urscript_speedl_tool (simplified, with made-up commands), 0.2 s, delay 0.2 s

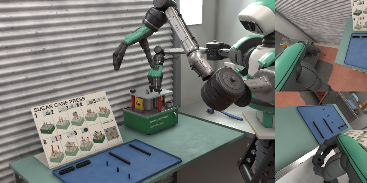R 99 495 1842, 2 100 3, -34 3 -94, 24, tips 14 25 124, 23 66 125, 6 64 125, -10 43 56, -22 42 51. L -17 213 1112, 0 100 0, 100 0 -7, 96, tips 15 12 123, 21 -106 124, 4 -106 125, -13 -107 122, -28 -104 102. Base. Camera 739, -1 26 96, 100 4 0

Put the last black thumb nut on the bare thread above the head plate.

right: speedl(in_tool([-0.001, 0.001, 0.025, -0.03, -0.04, 0.00]), a=5)
right: rq_move(230)
right: set_thumb([0.000, 0.000, 0.000])
right: set_index([0.000, 0.000, 0.000])
right: set_middle([0.000, 0.000, 0.000])
right: set_ring([0.000, 0.000, 0.000])
right: set_little([0.000, 0.000, 0.000])
left: speedl(in_tool([0.000, 0.000, 0.000, 0.00, 0.00, 0.00]), a=5)
left: rq_move(0)
left: set_thumb([0.000, 0.000, 0.000])
left: set_index([0.000, 0.000, 0.000])
left: set_middle([0.000, 0.000, 0.000])
left: set_ring([0.000, 0.000, 0.000])
left: set_little([0.000, 0.000, 0.000])
set_base([0.000, 0.000, 0.00])
